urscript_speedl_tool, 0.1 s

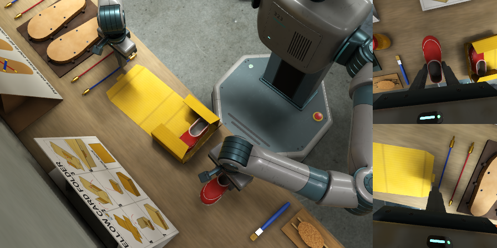R -212 1363 761, 0 100 -1, -74 0 67, 0. L 124 1297 334, 0 100 1, -64 0 77, 45. Base. Camera 1414, 0 93 37, 100 -1 0

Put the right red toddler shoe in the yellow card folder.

speedl(in_tool([0.000, 0.000, 0.000, 0.00, 0.00, 0.00]), a=5) # right
rq_move(255) # right
speedl(in_tool([-0.072, 0.197, -0.026, 0.01, -0.04, -0.36]), a=5) # left
rq_move(178) # left
set_base([0.000, 0.000, 0.00])
